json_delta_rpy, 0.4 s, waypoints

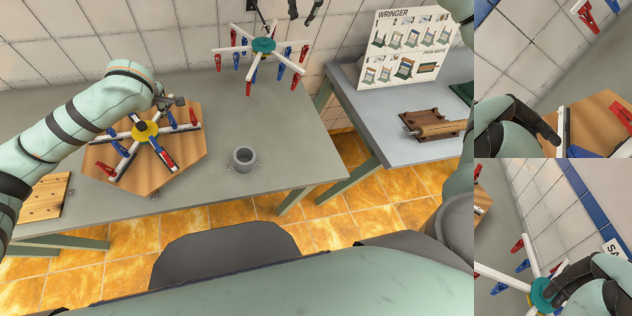R 581 -266 352, 0 0 -100, 82 57 0, 26, tips 13 20 105, 18 59 105, 3 59 105. L 515 108 179, 6 0 -100, -100 -3 -6, 12, tips 12 -22 104, 12 -56 105, 5 -37 58. Base. Camera 108 -15 588, 46 -10 -88, -19 -98 2

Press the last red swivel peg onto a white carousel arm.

{"right": {"position": {"x": -0.3, "y": 0.4, "z": 0.2}, "rotation": {"roll": -0.1, "pitch": 0.0, "yaw": 0.0}, "thumb": {"thumb_x": 0.2, "thumb_y": 0.4, "thumb_z": 0.0}, "index": {"index_x": 0.0, "index_y": 0.1, "index_z": 0.0}, "middle": {"middle_x": 0.0, "middle_y": 0.1, "middle_z": 0.0}}, "left": {"position": {"x": -18.6, "y": 81.2, "z": 41.3}, "rotation": {"roll": 0.2, "pitch": 0.5, "yaw": 0.0}, "grip": 0.16, "thumb": {"thumb_x": 0.1, "thumb_y": 0.7, "thumb_z": 0.0}, "index": {"index_x": -0.2, "index_y": -0.4, "index_z": 0.0}, "middle": {"middle_x": 0.0, "middle_y": 0.0, "middle_z": 2.2}}}
